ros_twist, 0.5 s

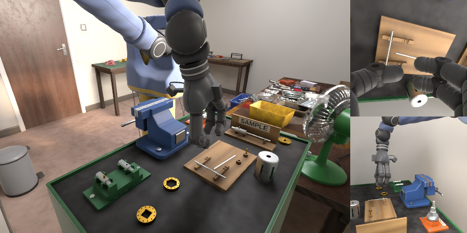R 698 -608 106, 12 30 -95, -19 94 27, 13, tips 0 -19 158, 15 17 160, -15 17 160. Base. Camera 920 -1001 369, -60 68 -42, 75 67 1

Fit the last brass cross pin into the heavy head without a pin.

twist: {linear: {x: 0.109, y: 0.207, z: -0.042}, angular: {x: 0.02, y: -0.03, z: 0.26}}
gripper: {position: 0.013}
thumb: {thumb_x: 0.000, thumb_y: 0.000, thumb_z: 0.000}
index: {index_x: 0.000, index_y: 0.000, index_z: 0.000}
middle: {middle_x: 0.000, middle_y: 0.000, middle_z: 0.000}
cmd_vel: {linear: {x: 0.000, y: 0.000}, angular: {z: 0.000}}
